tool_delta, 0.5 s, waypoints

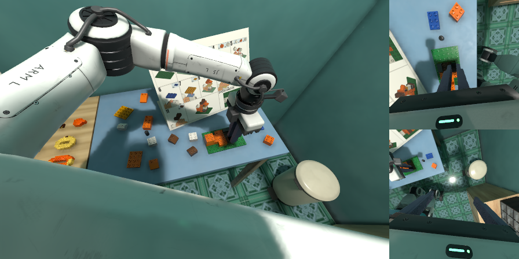R 438 157 147, 0 100 0, 98 0 -21, 128. L 141 458 265, 0 100 -1, 26 -1 -97, 15. Head 12 57. Camera 515, 0 84 54, 100 0 0

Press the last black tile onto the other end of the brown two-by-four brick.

R500500500 L500499506500500500496
